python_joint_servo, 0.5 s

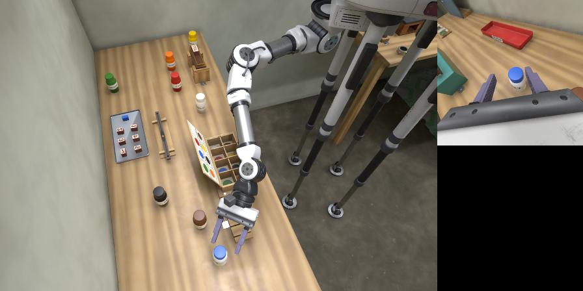R joints -42 97 -110 75 -135 33 73, 402 781 913, 12 84 -53, 99 -16 -3, 62. Torso joints 620. Base. Camera 356 1015 1755, 15 -55 -82, -96 -26 0
arm.servo_j([-0.732, 1.693, -1.922, 1.315, -2.355, 0.569, 1.276])
arm.gripper.move(0.062)
torso.move(0.620)
base.move(0.000, 0.000, 0.000)

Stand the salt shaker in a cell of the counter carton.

arm.servo_j([-0.785, 1.631, -1.952, 1.177, -2.343, 0.495, 1.230])
arm.gripper.move(0.022)
